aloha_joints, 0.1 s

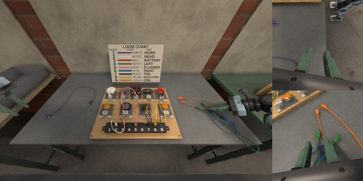R joints 49 58 -14 63 110 -82 96, 519 -493 67, 34 71 -62, 90 -44 0, 28. L joints 133 87 -98 102 111 -99 94, 389 469 233, -6 -29 -96, -97 26 -1, 28. Torso joints 431. Base. Head 0 45. Camera 183 0 544, 71 0 -70, 0 -100 0
[2.321, 1.514, -1.717, 1.786, 1.932, -1.723, 1.633, 0.25, 0.857, 1.020, -0.239, 1.102, 1.916, -1.429, 1.672, 0.25, 0.431, 0.000, 0.000, 0.000, 0.000, 0.778]

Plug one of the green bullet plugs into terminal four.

[2.321, 1.515, -1.717, 1.786, 1.932, -1.723, 1.633, 0.25, 0.854, 1.007, -0.243, 1.085, 1.908, -1.422, 1.652, 0.25, 0.431, 0.000, 0.000, 0.000, 0.000, 0.778]
